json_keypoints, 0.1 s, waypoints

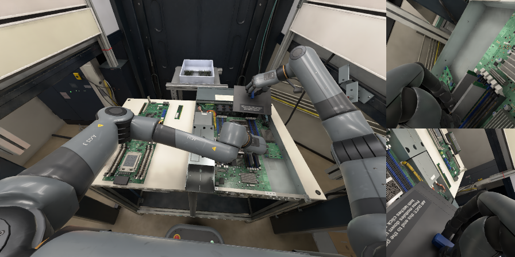R 728 -252 162, 43 5 -90, -1 100 5, 9, tips 17 34 123, 25 59 125, 6 59 124, -14 43 56. L 453 -221 42, 38 -11 -92, 5 99 -10, 0, tips 16 -40 123, 24 -54 124, 6 -54 124, -13 -40 63. Base. Camera 129 7 535, 67 6 -74, 8 -100 0
{"right": {"points": [676.7, -258.5, 270.4, 728.2, -266.6, 161.4, 727.9, -237.7, 163.0], "thumb": [16.8, 33.7, 123.1], "index": [24.6, 59.5, 124.8], "middle": [5.6, 58.9, 123.9], "ring": [-13.6, 43.1, 56.2]}, "left": {"points": [407.3, -208.0, 152.4, 453.3, -210.8, 41.1, 452.3, -230.7, 43.1], "thumb": [16.4, -40.0, 122.9], "index": [24.2, -54.3, 124.1], "middle": [5.6, -54.3, 124.1], "ring": [-13.2, -40.2, 63.3]}, "base": [0.0, 0.0, 0.000]}

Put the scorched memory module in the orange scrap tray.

{"right": {"points": [677.0, -258.1, 270.5, 728.3, -261.5, 161.6, 728.1, -241.6, 162.7], "thumb": [17.7, 47.7, 118.3], "index": [23.7, 51.2, 121.8], "middle": [5.6, 52.7, 121.3], "ring": [-13.4, 42.2, 56.2]}, "left": {"points": [406.3, -208.2, 155.3, 452.4, -211.2, 44.1, 451.4, -231.0, 46.0], "thumb": [20.4, -63.8, 112.1], "index": [23.2, -42.6, 119.1], "middle": [5.6, -42.6, 118.1], "ring": [-13.2, -40.2, 57.9]}, "base": [0.1, 0.0, 0.001]}
